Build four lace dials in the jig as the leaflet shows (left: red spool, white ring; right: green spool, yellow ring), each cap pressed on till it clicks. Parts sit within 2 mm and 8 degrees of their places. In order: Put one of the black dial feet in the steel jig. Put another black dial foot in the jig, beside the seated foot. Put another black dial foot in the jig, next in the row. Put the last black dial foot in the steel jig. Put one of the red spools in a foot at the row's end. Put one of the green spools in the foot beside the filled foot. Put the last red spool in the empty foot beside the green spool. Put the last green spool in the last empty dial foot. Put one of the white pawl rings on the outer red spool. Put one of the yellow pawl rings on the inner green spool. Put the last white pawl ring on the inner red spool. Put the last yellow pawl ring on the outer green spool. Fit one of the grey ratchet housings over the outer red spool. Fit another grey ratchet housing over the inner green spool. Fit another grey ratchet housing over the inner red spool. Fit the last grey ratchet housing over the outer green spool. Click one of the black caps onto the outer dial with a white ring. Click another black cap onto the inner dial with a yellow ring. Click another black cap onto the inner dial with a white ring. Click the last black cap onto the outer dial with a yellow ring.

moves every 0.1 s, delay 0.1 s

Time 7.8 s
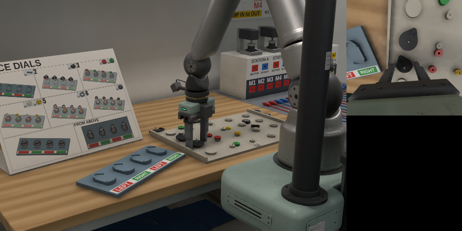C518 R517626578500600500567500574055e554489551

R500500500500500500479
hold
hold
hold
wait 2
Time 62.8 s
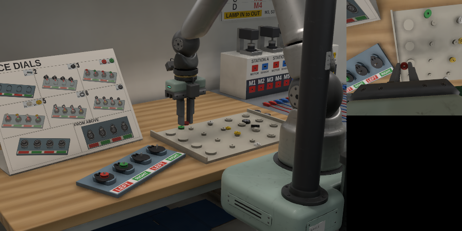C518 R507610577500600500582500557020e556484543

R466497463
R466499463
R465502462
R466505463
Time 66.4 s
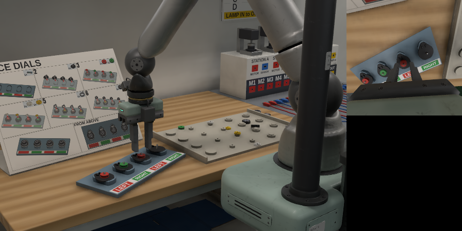C518 R479617549500600500582500557030e537489537

R517486544
R518490550
R519493551
R519496551
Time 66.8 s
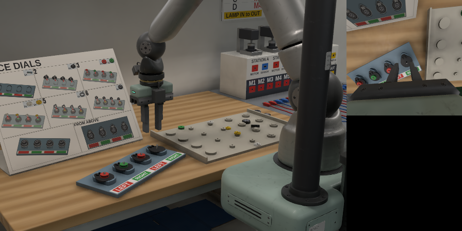C518 R486610567500600500582500557030e545487542

R520498550
R520500551
R520502551
R519504551
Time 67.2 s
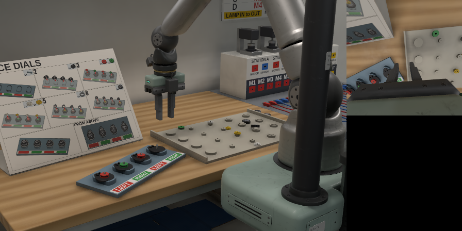C518 R495609590500600500582500557030e550490550

R519506550e508514527
R517509546e507515527
R515513538e504515523
R510516526e501514518
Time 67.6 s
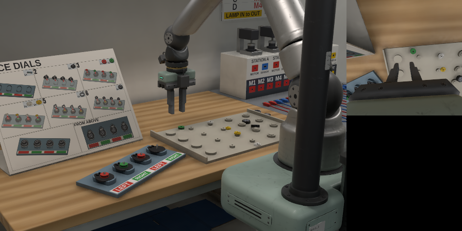C518 R505612614500600499582500557030e553497564

R505517513
R501514504
R500509501
R500504500
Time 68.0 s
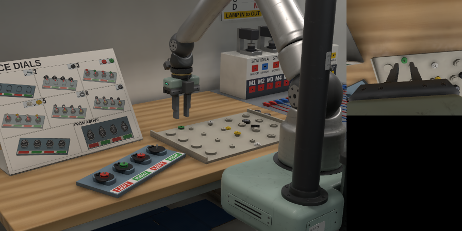C518 R507618619500600500582500557030e553501568

hold
hold
R500500500
hold
R500504500
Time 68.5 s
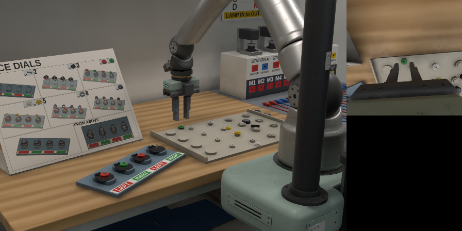C518 R507620619500600500582500557030e552501568

R500511500
R500515500
R500515500
R500511500
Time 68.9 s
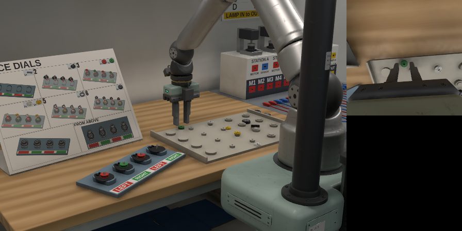C518 R507624619500600500582500557030e551503570

R500507500
R500503500
hold
hold
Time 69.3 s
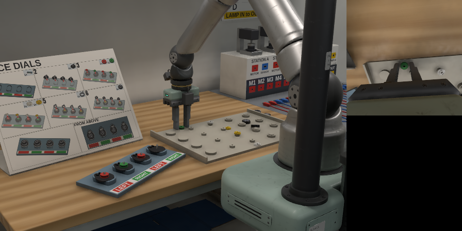C518 R507627619500600500582500557030e550505571

R500500500500500500481
hold
hold
hold
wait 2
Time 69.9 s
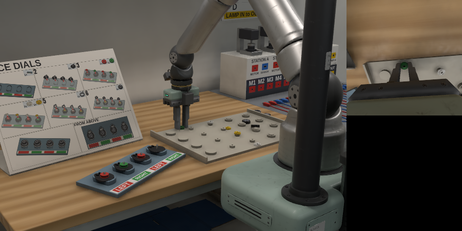C518 R507627619500600500582500557020e550505571

R500489500
R499477497
R496472486
R492474474
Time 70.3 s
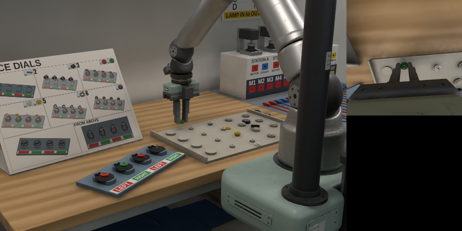C518 R506620618500600500582500557020e552502569

R488478464
R487483458
R486487455
R485491453
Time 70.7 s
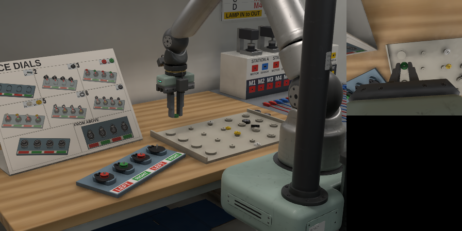C518 R501612601500600500582500557020e552493558

R485494453
R485497453
R485500453
R486504454
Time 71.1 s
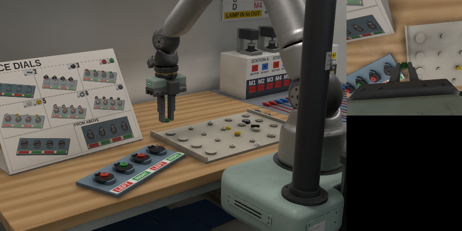C518 R494609580500600500582500557020e549488547

R488509459
R490514467
R494516480
R498516492
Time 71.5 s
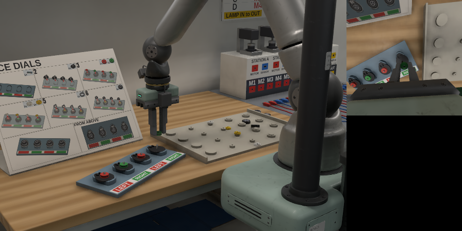C518 R489614564500600500582500557020e545487541

R499512499
R500506500
R500502500
hold
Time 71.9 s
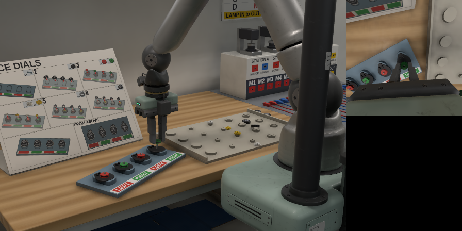C518 R489618563500600500582500557020e542489542

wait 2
R500501500
R500502500
R500504500
R500505500
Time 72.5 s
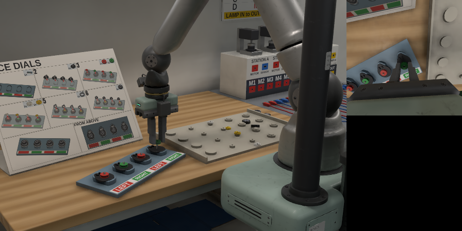C518 R489619563500600500582500557020e541489543

R500505500
R500506500
R500506500
R500505500
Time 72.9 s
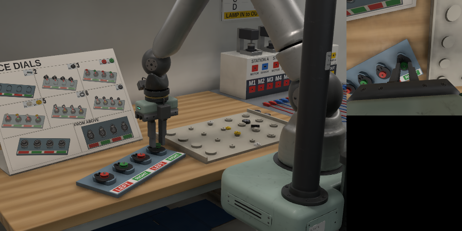C518 R489622563500600500582500557020e540490543

R500504500
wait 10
R500501500
hold
hold
R500501500500500500510
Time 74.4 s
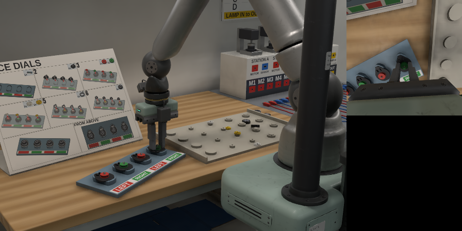C518 R489623563500600500582500557020e539491544

R500501500500500500509
hold
R500500500
R500494500
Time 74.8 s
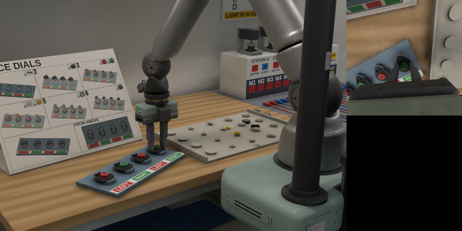C518 R489623563500600500582500557029e539491544

R501484500
R508477502
R522477505500500500503
R535481509
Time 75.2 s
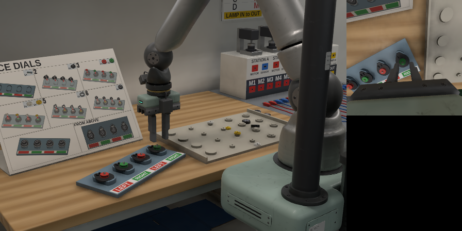C518 R493615564500600500582500557032e546486540

R544486511
R549490512
R551493512
R552496513
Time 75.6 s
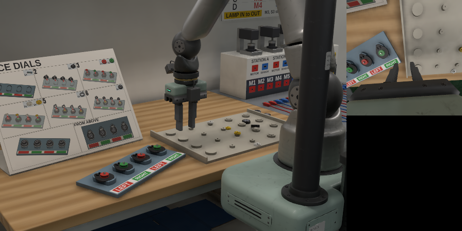C518 R511610568499600500582500557032e557481536

R552498513
R552500513
R551501513
R551503513
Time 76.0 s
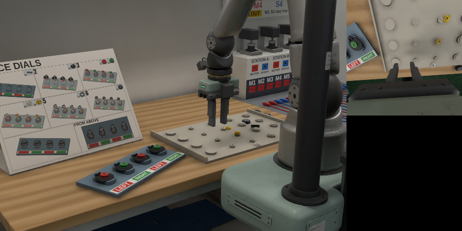C518 R537609575499600500582501557032e569478531

R551506512
R548510511
R540513510
R529515507
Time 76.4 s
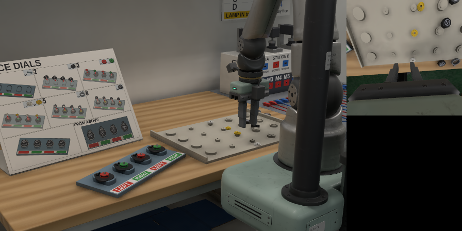C518 R556613579499600500582501557032e573478532

R515517504
R505515501
R501509500
R500504500
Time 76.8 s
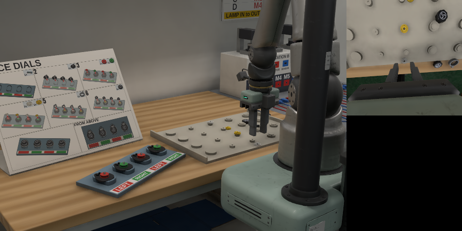C518 R562619580500600500582500557032e574480540

hold
hold
R500500500
hold
R500504500500499500500
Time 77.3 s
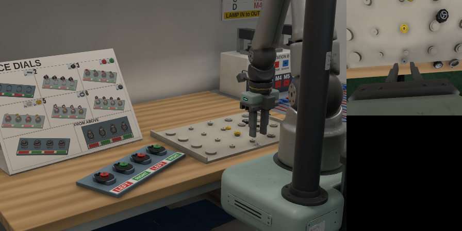C518 R562620580500600500582500557032e574481541

R500510500
R499514500500499500500
R500515500
R500512500
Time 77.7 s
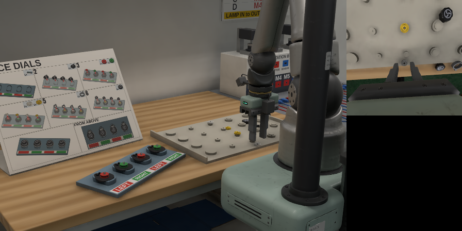C518 R561624580500600500581500558032e573482545

R500507500
R500503500
hold
hold
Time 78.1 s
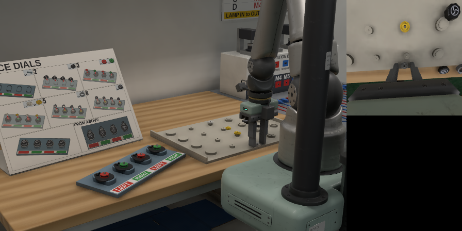C518 R562627580500600500581500558032e572484549

R500500500500500500479
hold
hold
hold
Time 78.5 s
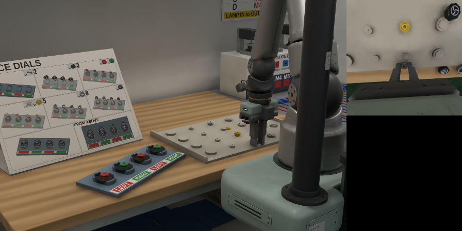C518 R562627580500600500581500558020e572484549

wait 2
R499489499
R496478497500499500500
R486476490500498500500
R474480484500496500500
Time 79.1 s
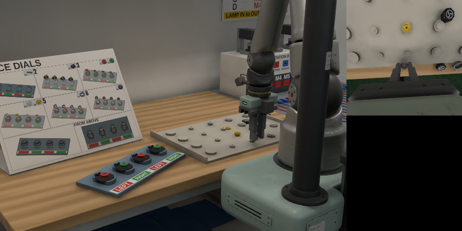C518 R559620578500600500580500560020e573480540

R464483478500493500500
R459486474500491500500
R457490473499489500500
R456492472499488500500
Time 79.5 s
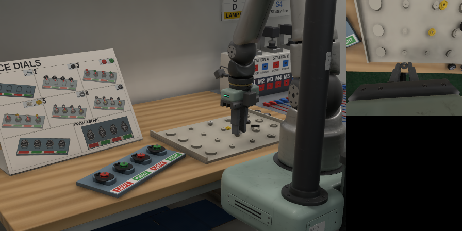C518 R544614569500600501573499568020e570478531

R455494472500488501500
R455495472500487501500
R456495473499487500500
R455496472499488500500
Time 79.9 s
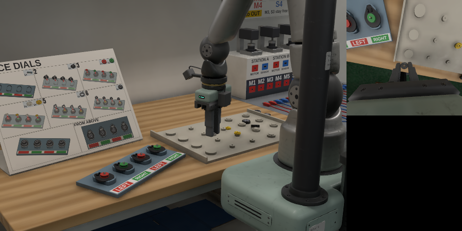C518 R522611556500600500557499582020e564478527

R455497472500488501500
R455498472500488501500
R456498472499488500500
R456499472500488500500e478508509
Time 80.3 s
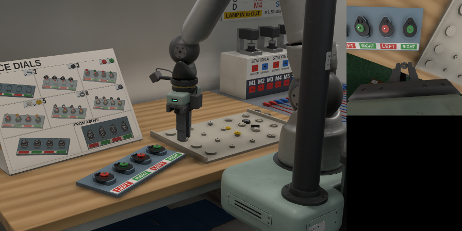C518 R502610543500600500541500591020e555480528

R456499472500488501500e476509509
R455500472500487501500e473511506
R455501472500487500500
R456503472500488500500
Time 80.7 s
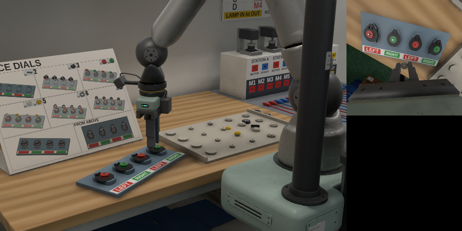C518 R482610531500600501523499597020e543484531

R456504473499488500500
R457506473500488501500
R462509476500489501500
R469511480500491500500
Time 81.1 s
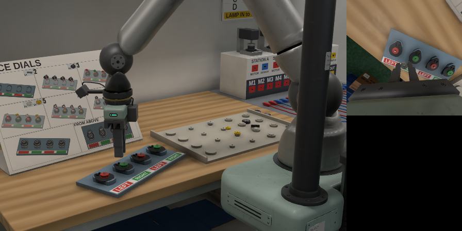C518 R465612521500600500507500600020e532490532

R481514489500495500500
R492515495500498501500
R498511499
R500506500
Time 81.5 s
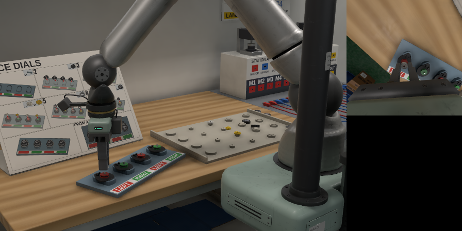C518 R458618516500600500500500600020e522497532

hold
hold
hold
R500501500500499500500
R500502500499497501500
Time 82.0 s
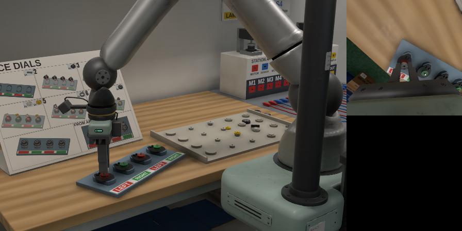C518 R458619517500600500499500600020e522497532

R500504500499497501500
R500505500
R500505500
R500504500
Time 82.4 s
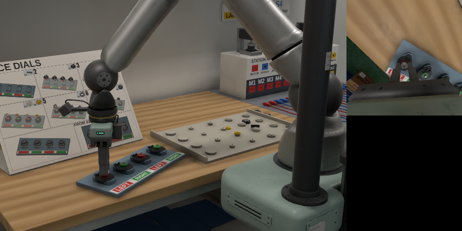C518 R458621516499600499497501600020e521498533

hold
R500501500
hold
hold
R500501500500500500510
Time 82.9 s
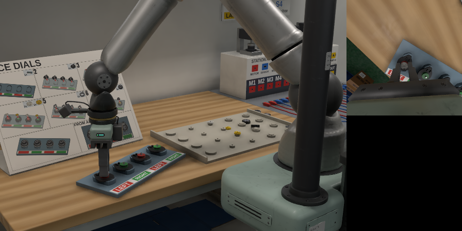C518 R458621517499600499497500600020e521498533

R500501500500500500509
hold
hold
R500495500
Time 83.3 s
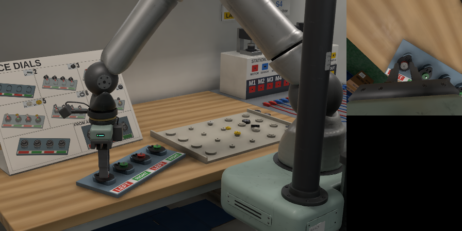C518 R458622517499600499497500600029e520498533

R501485501
R506478505
R516479515500500500503
R526483526
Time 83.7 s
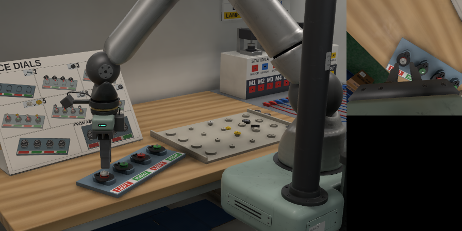C518 R460615518498600500497500600029e524495532

R534487533
R538491535
R539493536
R539495536500501499500
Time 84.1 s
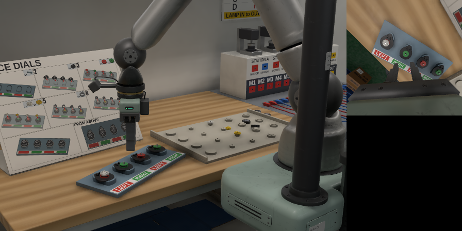C518 R476610532498600499497501600032e539488535

R539496537
R539497537
R539497537
R539498537
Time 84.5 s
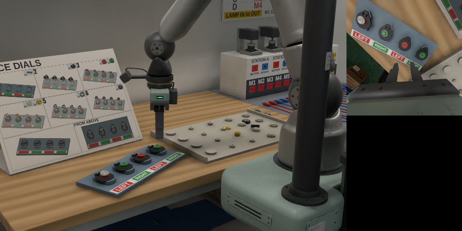C518 R493608549499600499497501600032e552483536

R539499537
R539499536501501499500
R539500536
R539501537
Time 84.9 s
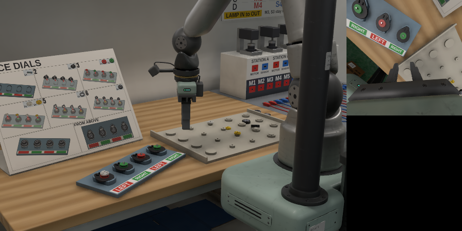C518 R510607565499600500498500600032e562480536

R539502537
R539502536
R539503537e517503513
R539504537e517504516
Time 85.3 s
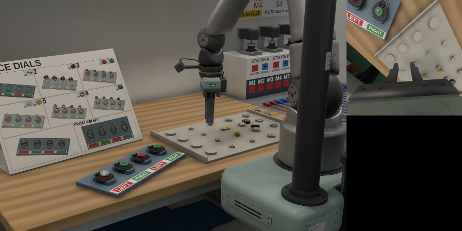C518 R530608583499600500498500600032e571481540

R539506536
R536508534501501499500
R531511530
R523513523
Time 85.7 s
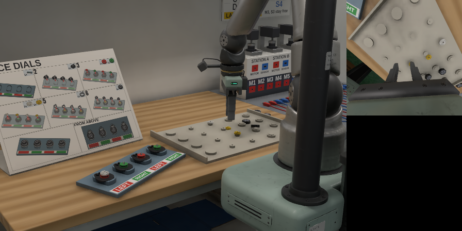C518 R546612597500600500499500600032e577484548

R514515513500500500500
R505514504
R501509501
R500505500
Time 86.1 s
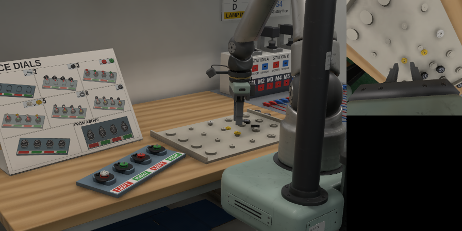C518 R550617601500600500499500600032e578486554

hold
hold
hold
R500507500
R500514500500501500500
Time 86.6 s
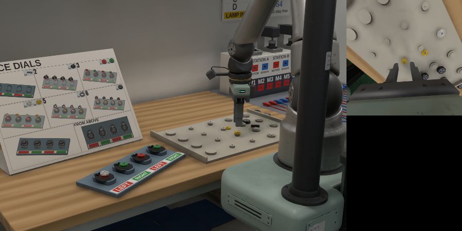C518 R550618601500600500499500600032e578487555

R500516500
R500513500
R500509500
R500505500
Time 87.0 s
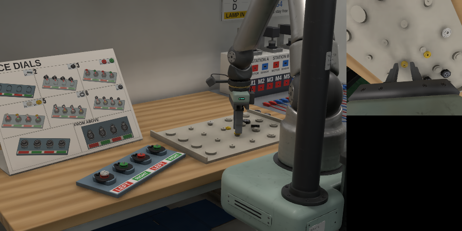C518 R550625601500600500500500600032e576490560

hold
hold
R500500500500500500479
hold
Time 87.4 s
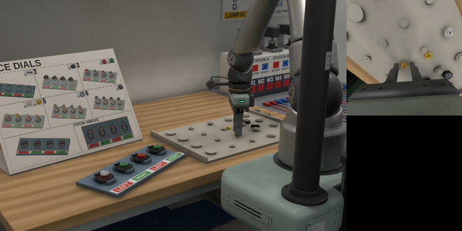C518 R550626601500600500500500600032e576490560

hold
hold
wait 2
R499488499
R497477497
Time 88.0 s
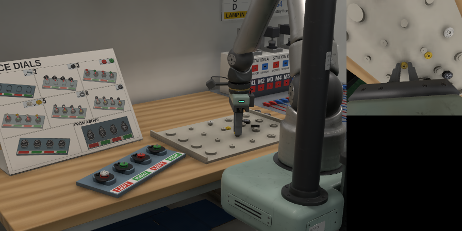C518 R550625601500600500500500600020e576490560

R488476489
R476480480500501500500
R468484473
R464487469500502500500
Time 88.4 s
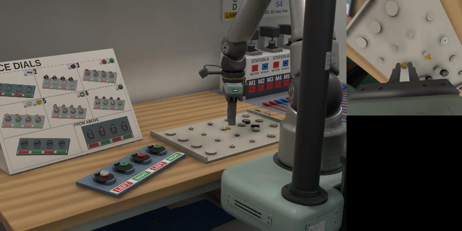C518 R540614593500600501501499600020e573484548

R463491468
R462493467499502500500
R462494467499503500500
R462495468
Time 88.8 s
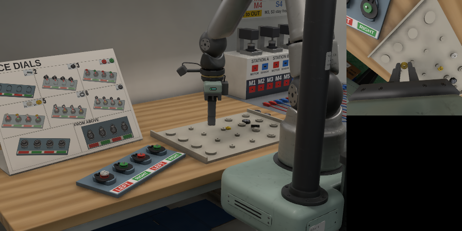C518 R524611579500600500505500600020e566481541

R461496467500502501500
R461497467500503501500
R462498467500503500500
R462498467499502500500
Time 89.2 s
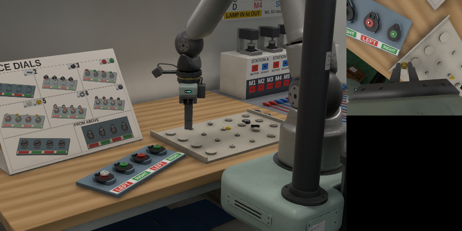C518 R508609566500600501508499600020e561481538

R462499467499502500500
R461500467500502500500
R461502467500502501500
R462503467500502501500
